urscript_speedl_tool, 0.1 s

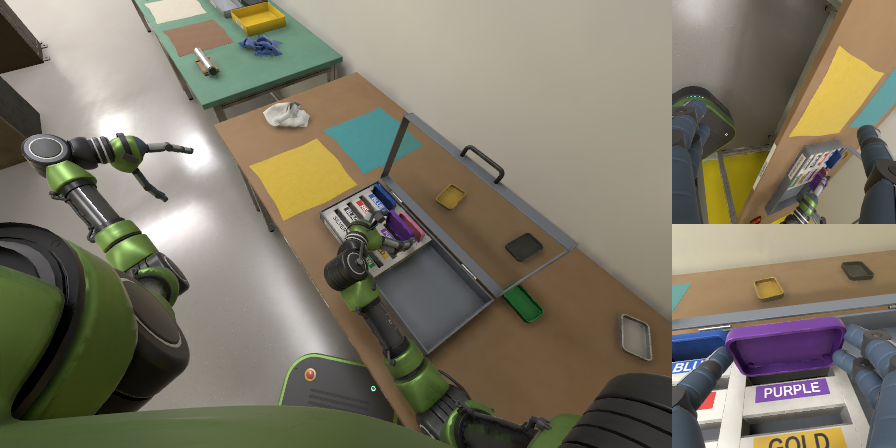R 165 642 391, 80 39 46, 50 -1 -87, 91, tips 0 -54 146, 12 58 146, -12 51 146. L -446 567 519, 50 84 21, 53 -49 69, 126, tips 0 75 145, 12 -74 147, -12 -74 147. Base. Camera 1576, 0 85 53, 100 0 0

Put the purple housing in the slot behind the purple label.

speedl(in_tool([-0.021, -0.002, 0.009, 0.00, 0.00, 0.00]), a=5) # right
rq_move(102) # right
set_thumb([0.000, 0.000, 0.000]) # right
set_index([0.000, 0.000, 0.000]) # right
set_middle([0.000, 0.000, 0.000]) # right
speedl(in_tool([0.000, 0.000, 0.000, 0.00, 0.00, 0.00]), a=5) # left
rq_move(0) # left
set_thumb([0.000, 0.000, 0.000]) # left
set_index([0.000, 0.000, 0.000]) # left
set_middle([0.000, 0.000, 0.000]) # left
set_base([0.000, 0.000, 0.00])
